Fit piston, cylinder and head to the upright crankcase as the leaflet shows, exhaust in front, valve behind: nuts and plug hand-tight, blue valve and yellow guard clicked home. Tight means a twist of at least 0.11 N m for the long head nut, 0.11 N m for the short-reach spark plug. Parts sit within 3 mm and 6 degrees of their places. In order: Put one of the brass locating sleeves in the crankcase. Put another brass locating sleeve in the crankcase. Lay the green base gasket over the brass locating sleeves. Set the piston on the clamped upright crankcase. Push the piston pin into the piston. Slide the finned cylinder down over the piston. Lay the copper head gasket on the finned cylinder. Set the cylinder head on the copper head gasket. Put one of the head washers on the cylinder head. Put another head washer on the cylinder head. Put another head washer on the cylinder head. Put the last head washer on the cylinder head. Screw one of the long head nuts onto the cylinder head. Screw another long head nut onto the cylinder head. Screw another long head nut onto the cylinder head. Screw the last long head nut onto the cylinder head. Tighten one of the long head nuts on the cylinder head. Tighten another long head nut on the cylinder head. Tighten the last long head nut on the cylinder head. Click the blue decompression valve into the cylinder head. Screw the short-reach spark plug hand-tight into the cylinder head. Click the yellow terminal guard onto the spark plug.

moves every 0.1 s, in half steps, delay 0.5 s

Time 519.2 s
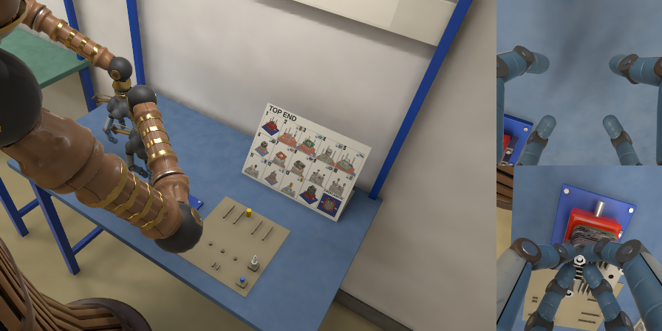C544 R440728474501600501588499548019t500481679i519500679m500519679r481500679e476670377 L406747542500600500437500577101t500560679i561500679m500440679r440500679e318619544

hold
R499502496
R498504497
R498506497
hold
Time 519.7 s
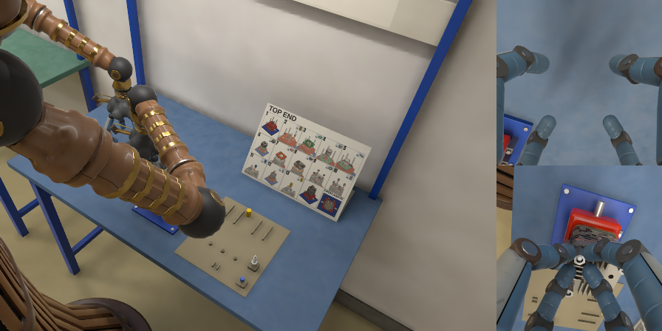C544 R440728474500600501587499548019t500481679i519500679m500519679r481500679e488662381 L406747542500600500437500577101t500560679i561500679m500440679r440500679e318619544

R500502497
Rt500502500i497500500m500497500r502500500
Rt500505500i495500500m500495500r504500500
Rr504500500
Rt500501500i497500499m500497499r501500500
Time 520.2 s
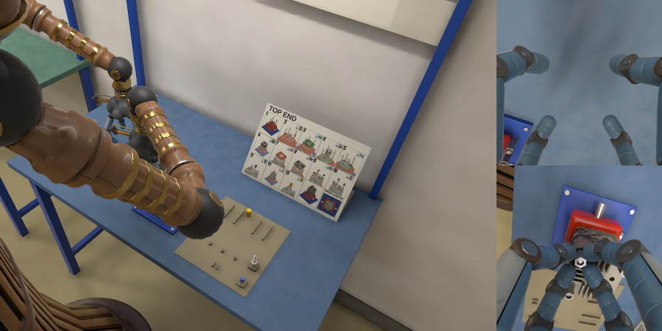C544 R440729474500600500587500548019t500481679i519500679m500519679r481500679e487662381 L406747542500600500437500577101t500560679i561500679m500440679r440500679e318619544

Rt500506496i489500494m500489494r509500495
Rt500512493i482500489m500481489r517500490
R499500496t500515491i478500486m500477486r521500487
Rt500514492i478500487m501478487r520500488
Rt500512493i481501489m501480488r517499490
Rt500514492i478501487m502478486r519499489
hold
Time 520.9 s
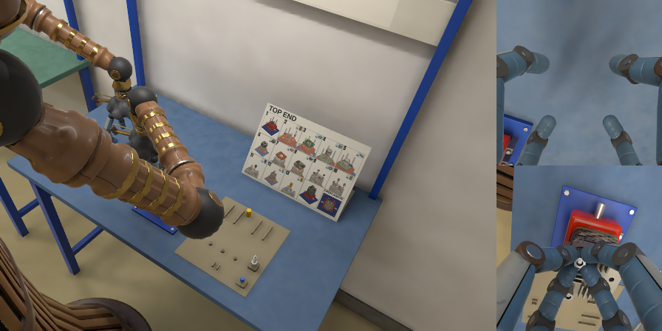C544 R440729474500600501587500549010t500485678i515500678m500514679r485500678e487662381 L406747542500600500437500577101t500560679i561500679m500440679r440500679e318619544

hold
R499498496498510501500
R499498496498522501500
R499498496500530500500e485512496
R499500496500532500500i478503486r519498488
R499500496500532500500
R499498496500532500500i477506486r519496488
R499498496500530500500
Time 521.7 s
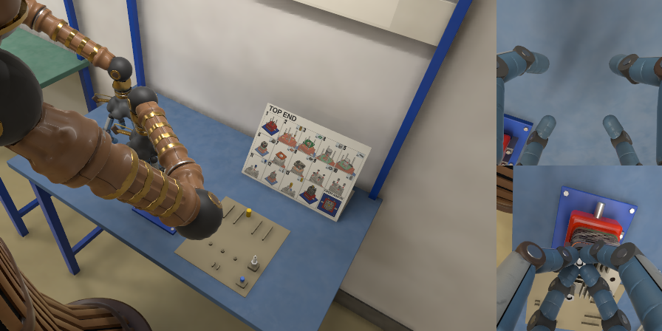C544 R440729475500600500590500544008t500486678i515499678m499514679r486501678e487663381 L406747542500600500437500577101t500560679i561500679m500440679r440500679e318619544

R499500496500528500500i477508486m497477486r518495489e484508499
R499500496500524500500
R499498496500520500500t500513493i476510485r518493489
R499498496500516500500
R500500497499512498500i476511485m494477486r518492489
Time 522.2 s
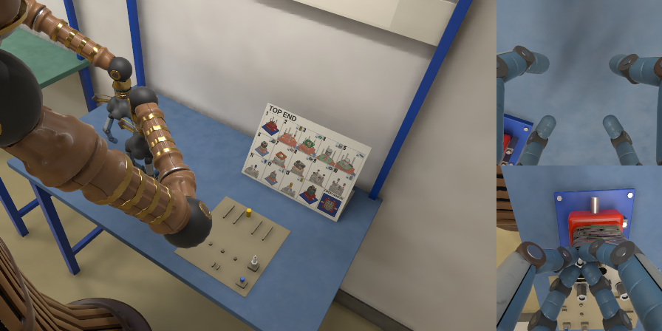C544 R440729474499600500599501516008t500486678i516497679m502514678r487502677e481667378 L406747542500600500437500577101t500560679i561500679m500440679r440500679e318619544

R500500497
Rt501512493i477512486m493478486r515498491
hold
Rt501511494m493478487r514500492
Rt501510494i478512486m492479487
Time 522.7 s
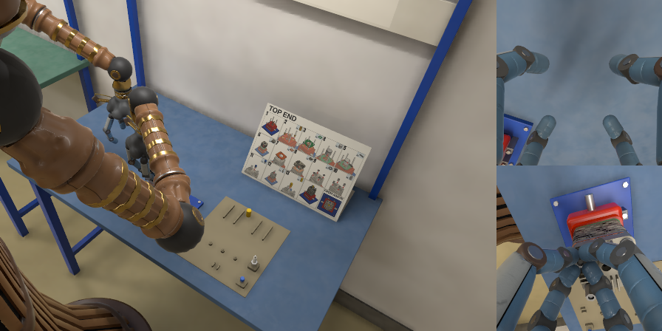C544 R440729474499600500600501498008t500487678i516497679m504514679r487501677e477670377 L406747542500600500437500577101t500560679i561500679m500440679r440500679e318619544

Rt501510494r513500492
R500498497500500500500t501509494i479512487
Rt502509494m492479487
Rt502510494i479507487m492479487r513501492
Rt502511494i482499489r513502493
Rt501509495i484498491m493482490r511502494
Rt501504498i493499497m497492496r505501498
Rt500499500i500501500m500501500r500499500
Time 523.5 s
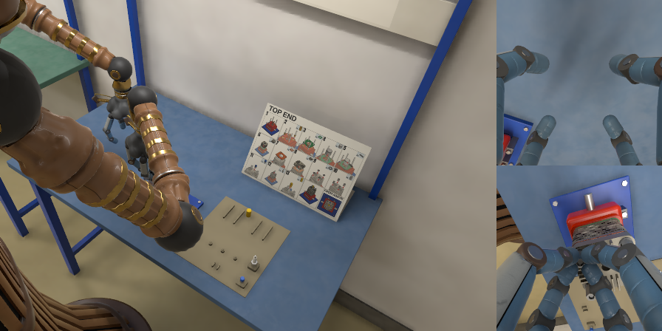C544 R440729474500600500600500496008t500486678i514505678m503514679r487497677e477670377 L406747542500600500437500577101t500560679i561500679m500440679r440500679e318619544

Ri501501500r499500500
R499500496t500498499i502501499m500502499r498500499
Rt500498500i503500500m500503500
Ri502498500m500502500r498501500
Rt500499501i501496500m499502500r497502501
Ri501496500m499501500
Rt500499500i501496500
Ri501497501m499501500r499501501
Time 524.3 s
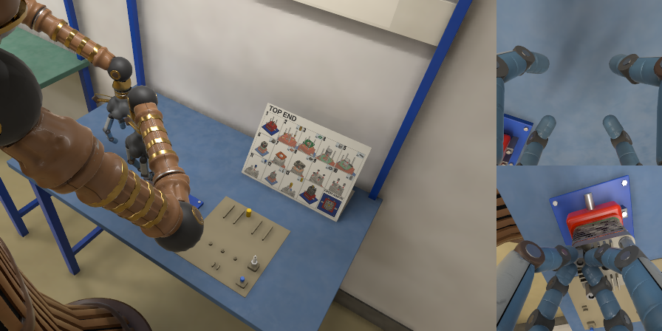C544 R440729474500600500600500496012t500484678i516507678m502516679r486497678e477670377 L406747542500600500437500577101t500560679i561500679m500440679r440500679e318619544

Rr499501501
hold
hold
Rm499501501
hold
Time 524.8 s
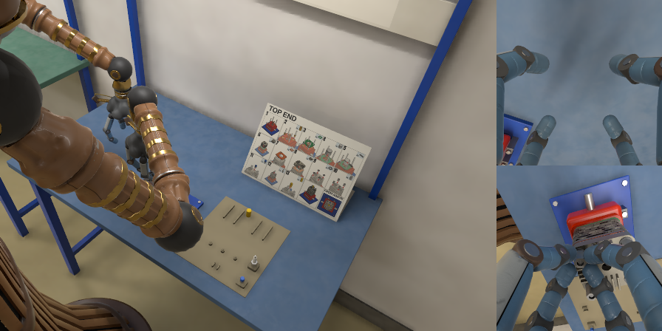C544 R439729474500600500600500496016t500482679i518503678m502518679r483499678e476670377 L406747542500600500437500577101t500560679i561500679m500440679r440500679e318619544

Ri500499500
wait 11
R499486496501498502500
R500472497501494502500
R502472496502484499500
R500480497502476499500
R500484497500472500500
R500486497500472500500e527478517
R500488497500480500500
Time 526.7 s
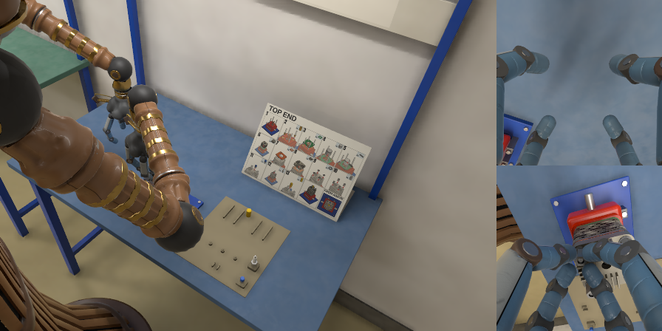C544 R439727474499600500600501497017t500482678i519500679m500519679r482500679e477670377 L406747542500600500437500577101t500560679i561500679m500440679r440500679e318619544

R499492496500486500500
hold
hold
R500498497
hold
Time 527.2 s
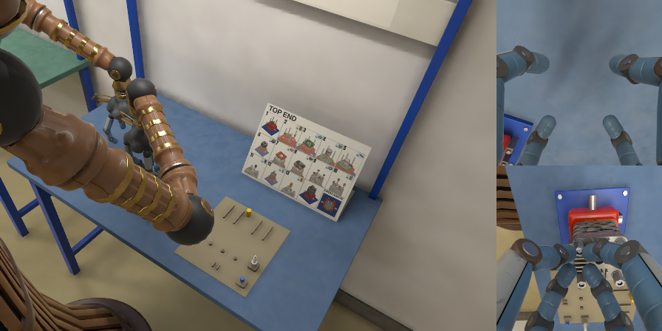C544 R440722474500600501598500520017t500482678i519500679m500519679r482500679e482666379 L406747542500600500437500577101t500560679i561500679m500440679r440500679e318619544

Rt500499501i501500500r499500500
Rt500486505i516500506m500513504r484500506
Rt500457510i558500509m500543509r442500510
Rt500435506i596500497m500570505r397500493
Rt500432497i605500475m500572497r395500475
Rt500449491m500554491r434500475
Rt500471492i534500480r472500484
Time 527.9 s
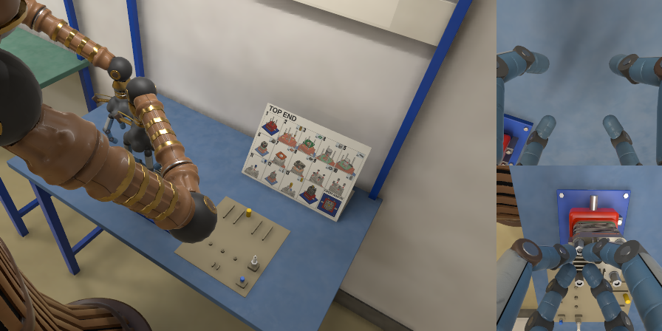C544 R440721474500600501597500524018t500482678i519500679m500519679r482500679e484665380 L406747542500600500437500577101t500560679i561500679m500440679r440500679e318619544

Ri515500488r485500489
Ri508500494r490500492
hold
Rt500508500m500498500
Rt500514500m500492500
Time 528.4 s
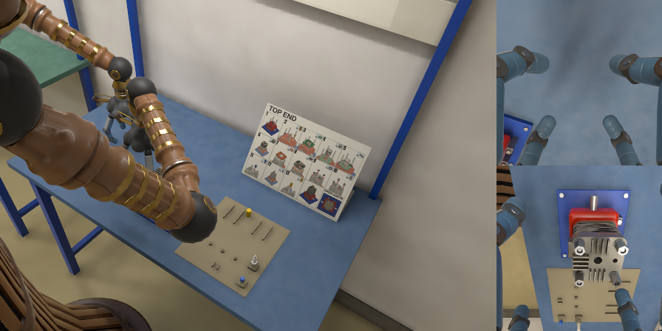C544 R440721474500600501597500524177t500401683i630500669m500598683r369500669e484665380 L406747542500600500437500577101t500560679i561500679m500440679r440500679e318619544

Rm500489500
Rt500509500m500490500
Rt500506500m500490499
Rt500505500m500490500
Rt500505500m500490500
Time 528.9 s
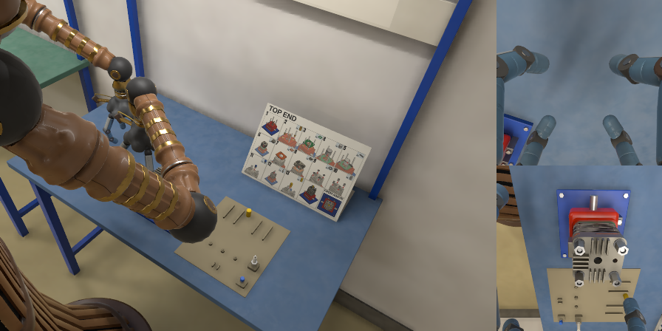C544 R440721474500600501597500524195t500391679i646500657m500609679r357500661e484665380 L406747542500600500437500577101t500560679i561500679m500440679r440500679e318619544

Rt500506500m500489500
Rt500507500m500489500
Rt500507500m500489500
Rt500507500m500489500
Rt500507500m500489500
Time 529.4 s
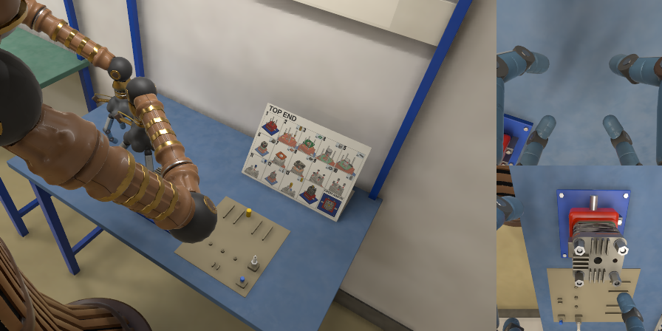C544 R440721474500600501597500524165t500407679i646500658m500592679r358500661e484665380 L406747542500600500437500577101t500560679i561500679m500440679r440500679e318619544

Rt500508500m500488500
Rt500508500m500488500
Rt500508500m500488500
Rt500508500m500488500
Rt500511500m500487500
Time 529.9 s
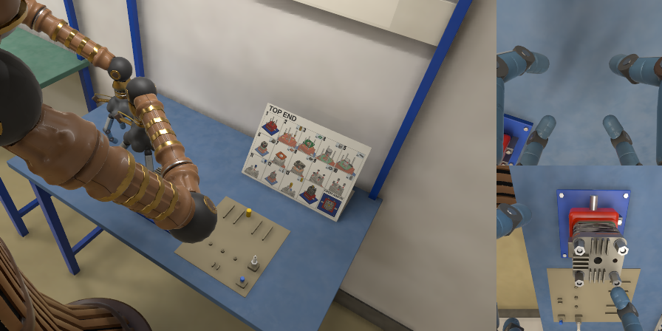C544 R440721474500600501597500524139t500417679i646500658m500576679r358500661e484665380 L406747542500600500437500577101t500560679i561500679m500440679r440500679e318619544

Rt500512500m500487500
Rt500512500m500487500
Rt500512500m500487500
Rt500513500m500487500
Rt500513500m500487500
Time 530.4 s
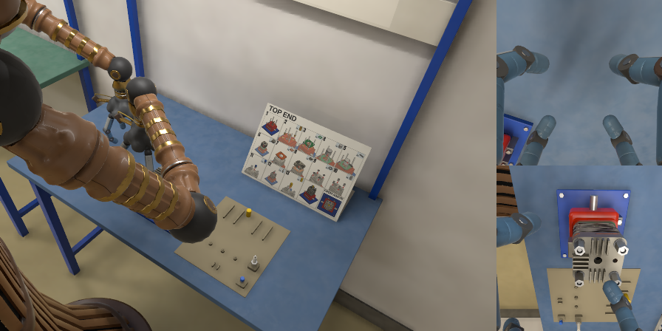C544 R440721474500600501597500524109t500430679i646500658m500559679r358500661e484665380 L406747542500600500437500577101t500560679i561500679m500440679r440500679e318619544

Rt500513500m500487500
Rt500513499m500486499
Rt500513499m500487499
Rt500512500m500493499
Rt500511500m500495499
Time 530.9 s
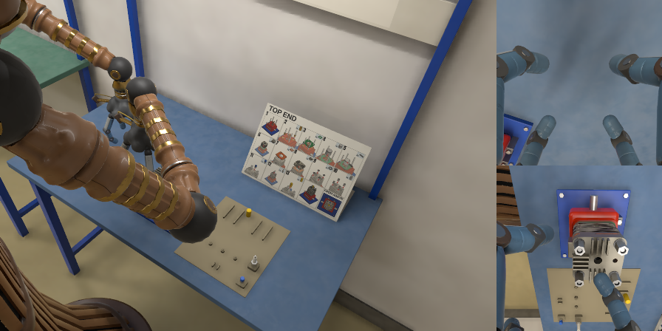C544 R440721474500600501597500524075t500447679i646500658m500541679r358500661e484665380 L406747542500600500437500577101t500560679i561500679m500440679r440500679e318619544

Rt500511500m500498500
Rt500502499i499500501m500493498r497500497
Rt500501500i500500499m500499500r496500496
R499500496t500501500m500499500
R499512496t500508497i499500501m500493496r497500498
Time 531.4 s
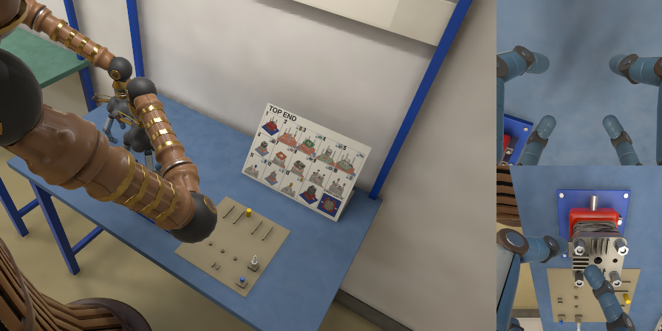C544 R440721474500600501597500524032t500469679i646500658m500521679r358500661e484665380 L406747542500600500437500577101t500560679i561500679m500440679r440500679e318619544

R500526497t500501500i503500497m500502501r496500496
R500528497t500501499m500499499
R498520497t500504498i500500499m500494496r501500501
R498514497t500499501i503500497m500502501r498500499
R500512497t500503499i503500498m500496498r502500502
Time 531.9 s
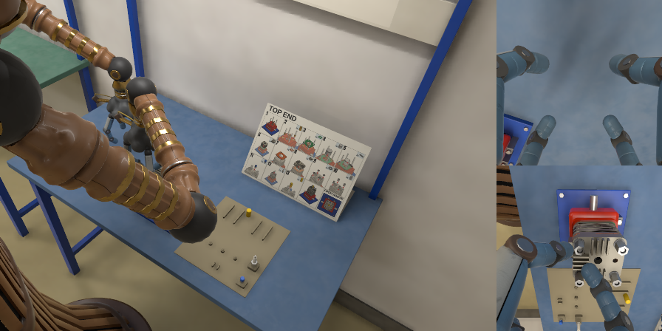C544 R440721474500600501597500524021t500477679i643500660m500517678r358500662e484665380 L406747542500600500437500577101t500560679i561500679m500440679r440500679e318619544

R499508496t500500501i502500498m500499500r503500503
R498504497t500502499i499500500r503500503
R498502497t500501499i497500503m500496498r503500502
R498502497t500502499i492500506m500494498r504500503
Rt500503499i492500506m500493497r504500503
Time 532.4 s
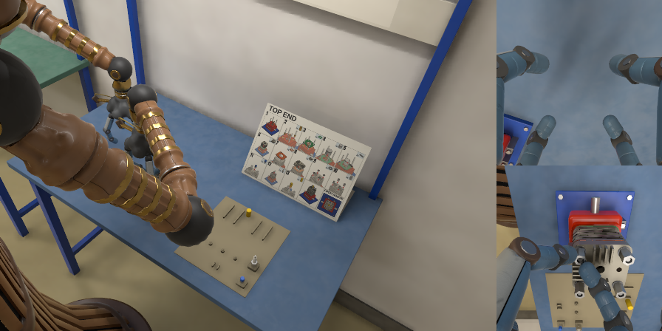C544 R440728474500600500597500524010t500483676i640500663m500512675r355500659e482666379 L406747542500600500437500577101t500560679i561500679m500440679r440500679e318619544

Rt500503498i492500506m500492496r502500501
Rt500504498i492500505m500491495r501500501
Rt500503499i492500505m500492496r501500501
Rt500501500i496500503m500495498
Ri502500499m500498499
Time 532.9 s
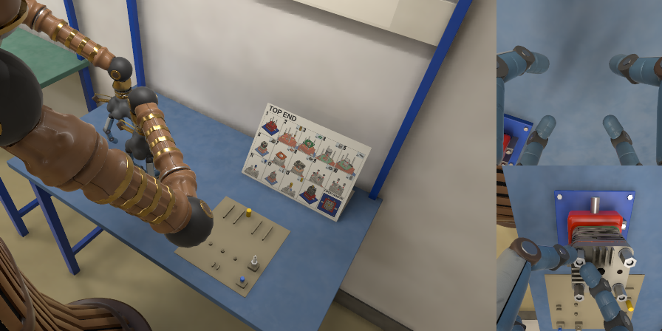C544 R440729474500600500597500524011t500483676i640500663m500514676r362500664e482667378 L406747542500600500437500577101t500560679i561500679m500440679r440500679e318619544

Rt500499500i505500497m500501500
hold
R496500498
hold
Rt500501499
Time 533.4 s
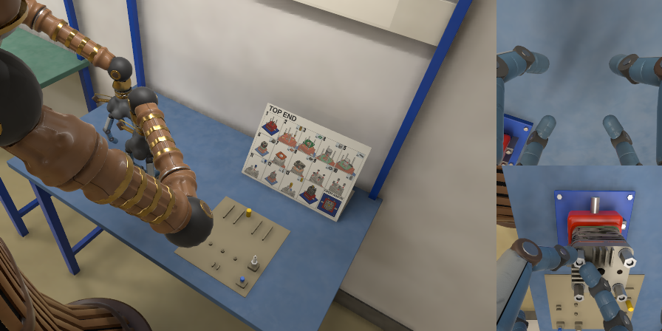C544 R440729474500600501597500524010t500484677i627500672m500514676r369500670e482667378 L406747542500600500437500577101t500560679i561500679m500440679r440500679e318619544

hold
Rt500501500
Rt500497503i514500488m500503501r486500488
Rt500499503m500503502r485500488
Rt500501502i512500490
Rt500504501
Rt500505500
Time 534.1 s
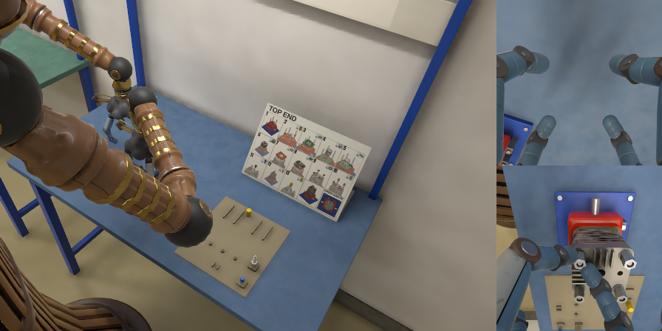C544 R439729475500600500597500524013t500484676i632500669m500516677r369500669e481667379 L406747542500600500437500577101t500560679i561500679m500440679r440500679e318619544

Rt500505500m500501500
Rt500506499
Rt500506499
Rt500506499
R502500496t500503498m500496498
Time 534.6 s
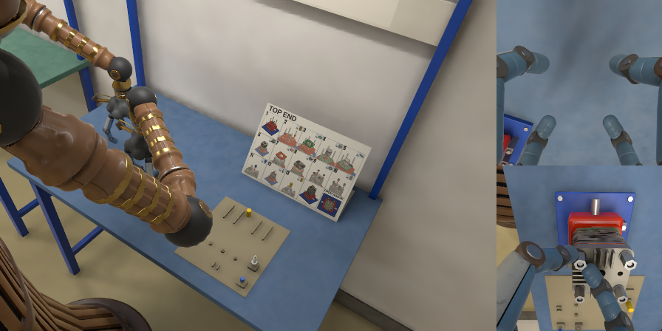C544 R439729475500600501597500524014t500485679i646500657m500518679r354500658e481667379 L406747542500600500437500577101t500560679i561500679m500440679r440500679e318619544

Rt500506496i495500504m500489495r503500503
Rt500511493i492500506m500483491r507500506
R500498497t500513493i492500506m500483491r508500507
Ri492500506r508500506
Ri492500506r508500506
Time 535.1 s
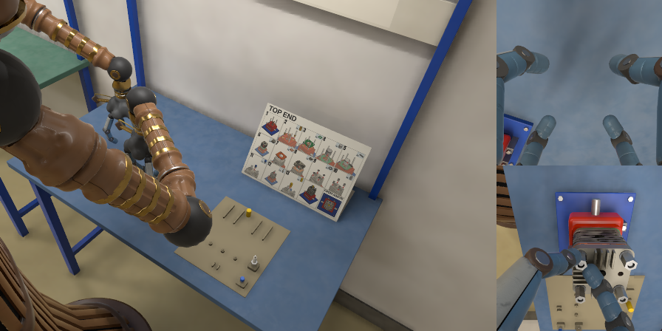C544 R439729474500600501597500524009t500490680i646500657m500519679r354500658e481667379 L406747542500600500437500577101t500560679i561500679m500440679r440500679e318619544

R500498497t500513492i492500505r508500506
Ri492500505r508500505
R500498497i492500505r507500505
hold
Ri493500504r504500502
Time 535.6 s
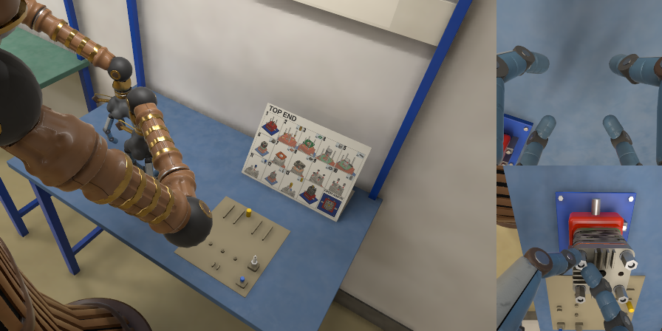C544 R439729474500600500597500524006t500490679i636500665m500516678r363500665e481667378 L406747542500600500437500577101t500560679i561500679m500440679r440500679e318619544

Ri493500504r499500499
Ri493500504r498500499
R500500497500506500500i494500503r502500501
R500500497500518500500
R500498497500528500500i497500501r502500501
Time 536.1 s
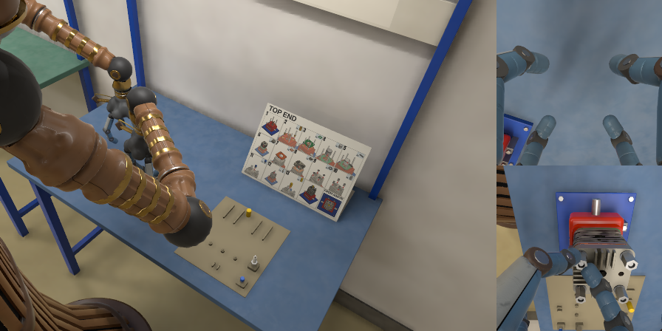C544 R439729474500600500597500524008t500489679i625500672m500517678r372500672e481667378 L406747542500600500437500577101t500560679i561500679m500440679r440500679e318619544

R498498497500532500500r502500501
R498498497500530500500
R498498497502530499500m496483490r502500501
R499498498502530499500
R499498496500530500500r502500501
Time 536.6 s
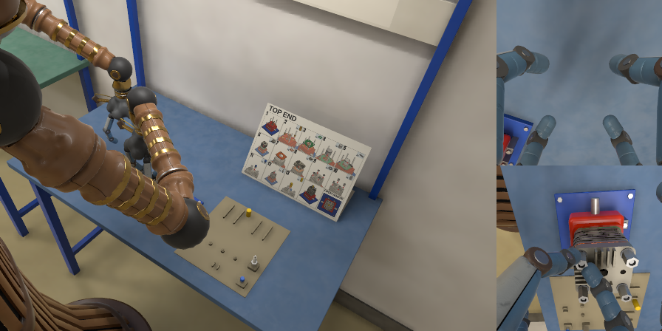C544 R439729474499600500599501515008t500489679i617500676m501517678r376500674e480668378 L406747542500600500437500577101t500560679i561500679m500440679r440500679e318619544

R499500496500530500500
R500500497500530500500m491482490r502500501
R500498497500530500500
R500498497500532497500
R500500497500526497500t501513492m488482490r501500500
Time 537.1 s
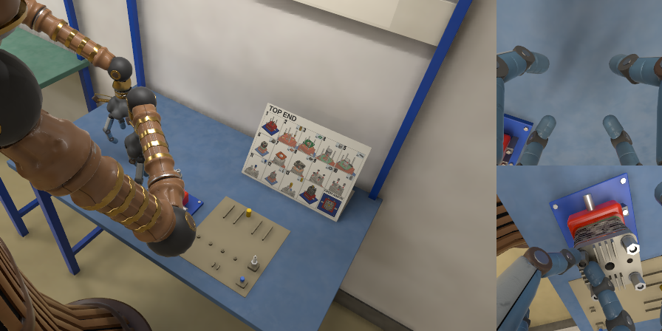C544 R439729474499600500599501486008t500490679i615500677m504518678r377500674e473672376 L406747542500600500437500577101t500560679i561500679m500440679r440500679e318619544

R500498497502518499500t501511493m499485491
R500498497500512500500t501511494m503486492r502500500
R503498498500510500500t500510494m508493496r503500501
R502498496502510499500r504500502
R502498496502510499500
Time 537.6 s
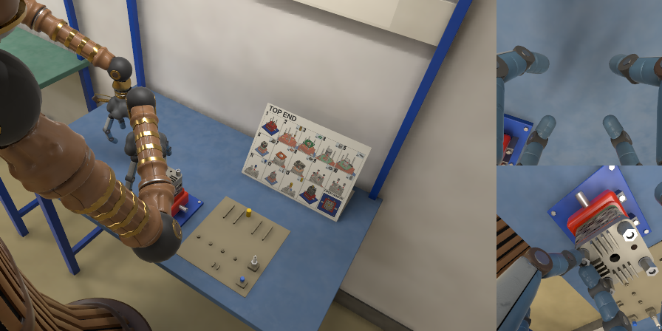C544 R438729474500600500591500458004t500492678i615500677m497515677r379500675e465676374 L406747542500600500437500577101t500560679i561500679m500440679r440500679e318619544

R502500496500510500500m506496498
R502500496500510500500
R500498497500510497500
R500498497500514497500
R500500497500522500500t500507496
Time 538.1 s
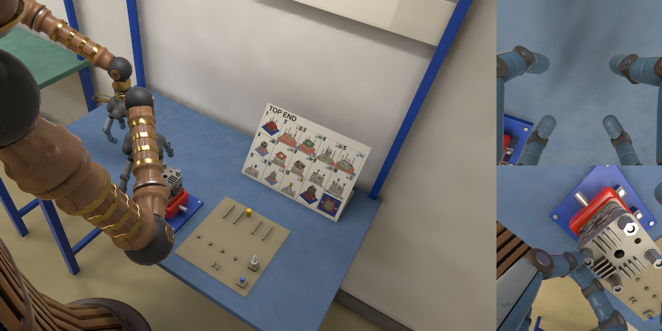C544 R437729473499600500585501448000t500495677i615500677m495505672r383500677e461678373 L406747542500600500437500577101t500560679i561500679m500440679r440500679e318619544

R500500497500528500500
R499500496500524500500
hold
Rt500494503i531500481m503506506r469500480
hold
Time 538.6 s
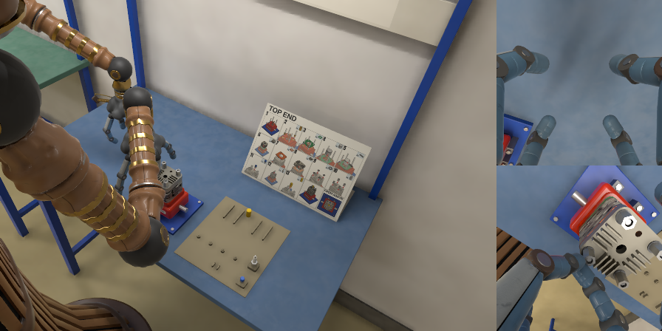C544 R437729473500600500578500438000t500497675i615500677m496505672r385500677e458679373 L406747542500600500437500577101t500560679i561500679m500440679r440500679e319619544

hold
Rt500491500m502509502e453512500
Rt500491500m502509501e404522498
Rm502508501e406518499
Rm501503501
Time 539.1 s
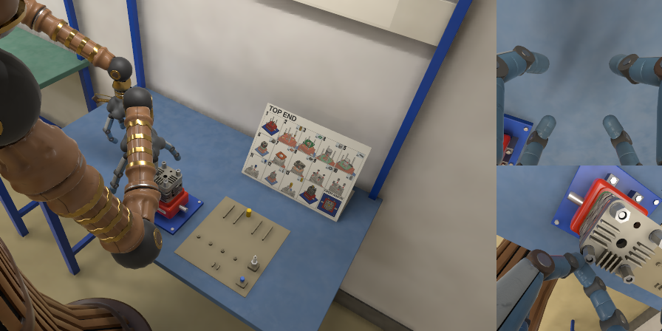C544 R436729473499600500569500428000t500496676i622500674m498506673r378500675e454680372 L406747542500600500437500577101t500560679i561500679m500440679r440500679e319619544

Rm500499500
hold
hold
hold
hold
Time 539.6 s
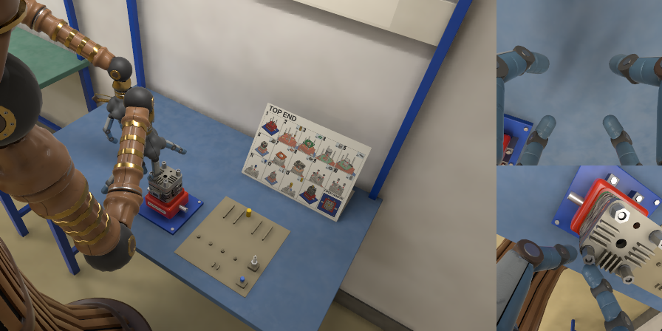C544 R436729473499600500569501428017t500483678i646500658m500519679r355500658e439684372 L405747542500600500437500577101t500560679i561500679m500440679r440500679e318619544

hold
hold
R500494497t500497500m500504500
R500490497t500496500
R500486497
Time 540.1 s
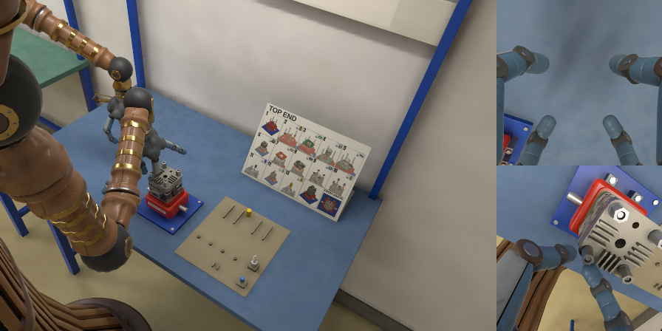C544 R437729473499600500569500428016t500482679i646500658m500517679r355500658e438684371 L406747542500600500437500577101t500560679i561500679m500440679r440500679e319619544

R500484497500498500500
R500488497500486500500
R503494498500472500500
R504498499502458499500
R504498499502448499500
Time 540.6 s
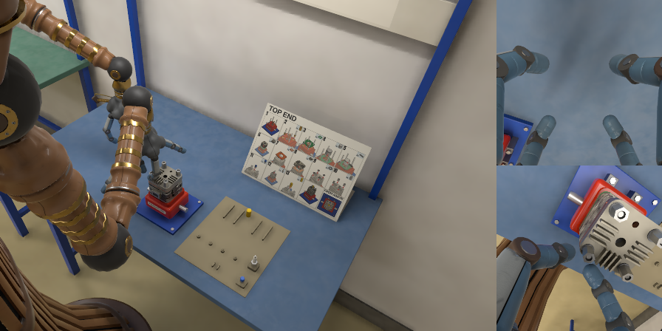C544 R437728473500600500570500428021t500479679i646500658m500520678r355500658e438684372 L406747542500600500437500577101t500560679i561500679m500440679r440500679e318619544

R504498499500442500500
R506498498500442500500
R506498498500442500500e526494508
R504496499500442500500
R504496499500444500500
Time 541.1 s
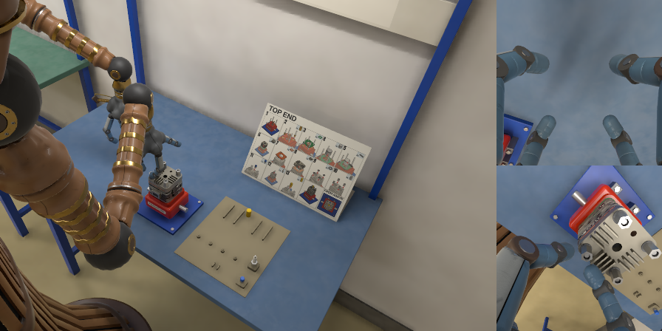C544 R437726474500600500585500448023t500478679i646500658m500521679r355500658e439683372 L406747542500600500437500577101t500560679i561500679m500440679r440500679e318619544

R504498499500448500500
R503498498500460500500
R503500498500472500500
R502506496500486500500
R500512497
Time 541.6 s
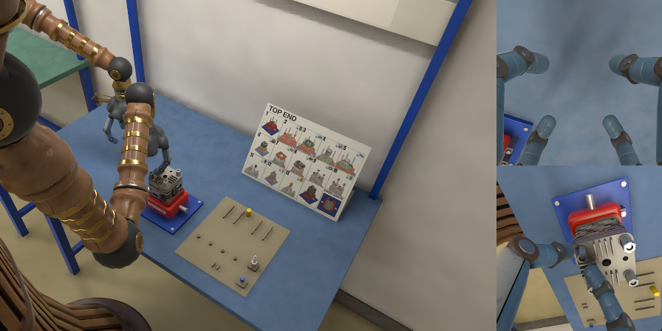C544 R439725474500600500600500502023t500478679i646500658m500521679r355500658e444683373 L406747542500600500437500577101t500560679i561500679m500440679r440500679e318619544

R499512498
R500510497e508498501
R499506496
R499504496
hold
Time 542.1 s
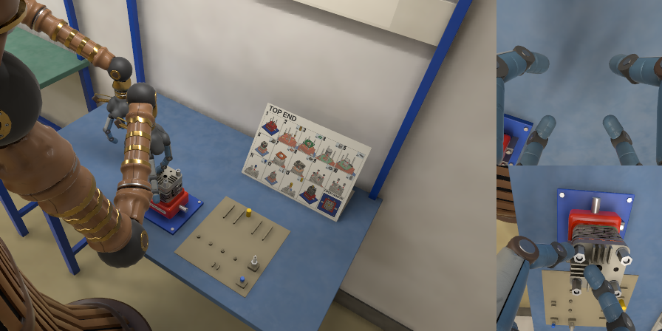C544 R440726474500600500595500530023t500478679i646500658m500521679r355500658e446682373 L406747542500600500437500577101t500560679i561500679m500440679r440500679e318619544

hold
hold
hold
hold
hold
hold
